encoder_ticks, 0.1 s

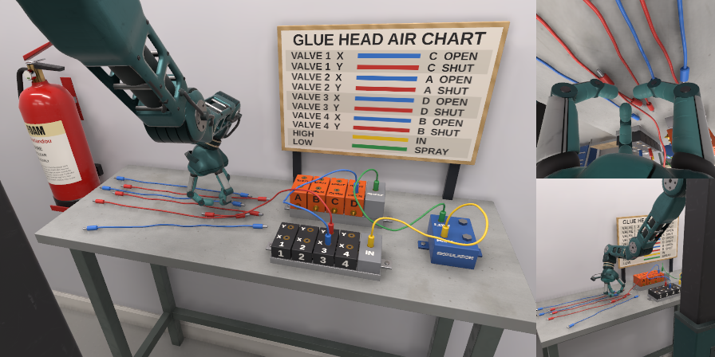R joints -11 34 48 28 -102 73, 488 106 31, -8 -20 -98, 55 -83 12, 25, tips 0 -21 137, 18 10 137, -18 10 137. Torso joints 816. Base. Camera -189 -326 534, 80 35 -48, 37 -93 -5
1919,2435,2591,2362,888,2877,25,0,-21,137,18,10,137,-18,10,137,816,0,0,2048

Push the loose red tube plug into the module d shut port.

1925,2410,2657,2390,864,2880,34,0,-28,137,24,14,137,-24,14,137,816,0,0,2048
